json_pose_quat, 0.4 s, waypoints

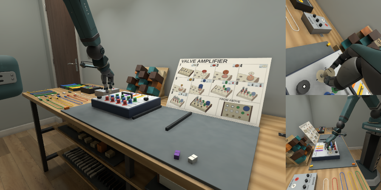R 655 -23 101, 3 0 -100, 100 -6 3, 11, tips 15 28 124, 15 63 125, 6 45 62. Base. Camera -104 -406 266, 94 23 -23, 24 -97 -1
{"arm": {"position": [0.655, -0.023, 0.101], "rotation": [0.012, 0.728, 0.685, 0.010], "gripper": 0.011, "thumb": [0.015, 0.028, 0.124], "index": [0.015, 0.063, 0.125], "middle": [0.006, 0.045, 0.062]}, "base": [0.000, 0.000, 0.000]}

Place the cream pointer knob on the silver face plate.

{"arm": {"position": [0.656, -0.021, 0.099], "rotation": [0.013, 0.729, 0.684, 0.012], "gripper": 0.000, "thumb": [0.016, 0.037, 0.122], "index": [0.016, 0.056, 0.123]}}
